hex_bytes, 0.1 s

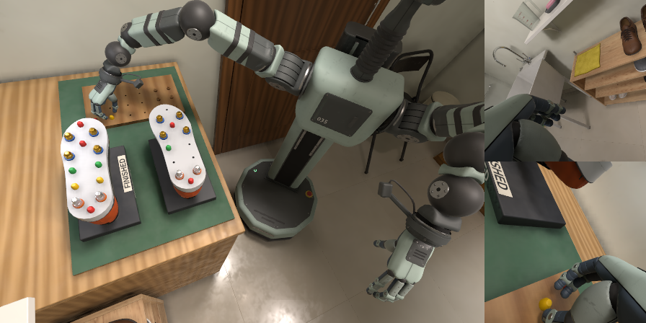R -354 682 575, 0 100 0, -67 0 -74, 24, tips 13 21 105, 20 58 105, 6 58 105, -8 33 56. L 349 487 76, 0 100 0, 38 0 92, 81, tips 13 10 103, 18 -89 104, 3 -89 105, -11 -90 102. Base. Camera 737, 13 84 52, 99 -15 0

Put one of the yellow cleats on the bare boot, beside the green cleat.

7FF80183B800800800B3A800800800800800800800800800800800800800800800800800800000800800800800800800800800800800800800800800800
